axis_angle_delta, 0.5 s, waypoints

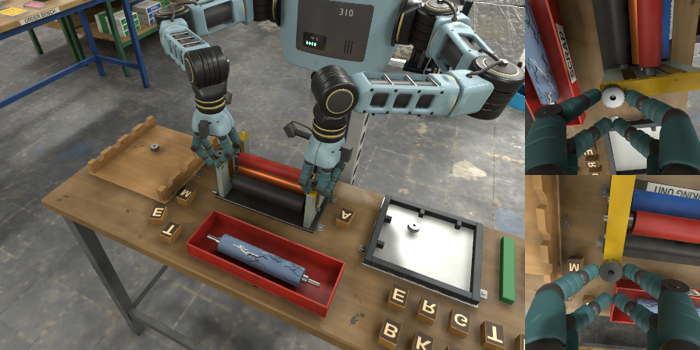R 528 -108 961, 0 0 -100, -16 99 0, 25, tips 18 -22 132, 19 19 131, -19 7 127, -19 -8 128. L 508 135 961, 0 0 -100, -99 13 0, 25, tips 18 21 131, 19 -20 131, -19 -8 127, -19 8 127. Base. Camera 1025 273 1469, -65 -35 -67, -46 89 -1

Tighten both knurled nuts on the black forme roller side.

right position: -1.5 1.6 0.0; rotation: 0.00 0.00 1.00 71.3; gripper: 3.3; thumb: 0.0 -0.4 -0.1; index: 0.0 0.5 0.0; middle: 0.0 1.6 0.3; ring: 0.0 -1.4 0.3
left position: -1.9 -1.0 0.0; rotation: 0.00 0.00 1.00 71.5; gripper: 3.2; thumb: 0.1 0.3 0.0; index: 0.0 -0.4 0.0; middle: 0.0 -1.5 0.4; ring: 0.0 1.5 0.4
base: 0.0 0.0 0.0
